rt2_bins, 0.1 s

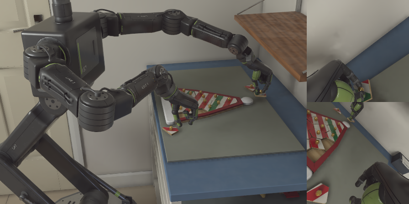R 461 -44 75, 0 1 -100, 84 54 0, 12, tips 15 28 124, 15 66 126, 7 43 74, -10 40 66, -21 39 59. L 701 324 54, -1 -1 -100, -93 -36 1, 0, tips 15 -35 124, 16 -57 125, 6 -44 71, -10 -40 63, -21 -40 57. Base. Camera 713 -1231 757, -26 86 -44, 96 27 -4

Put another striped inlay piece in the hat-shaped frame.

0 125 130 128 128 128 119 224 128 128 128 128 128 128 128 128 128 128 128 128 128 128 128 124 127 132 128 128 118 255 128 128 128 128 128 128 128 128 127 128 128 127 128 127 127 128 128 128
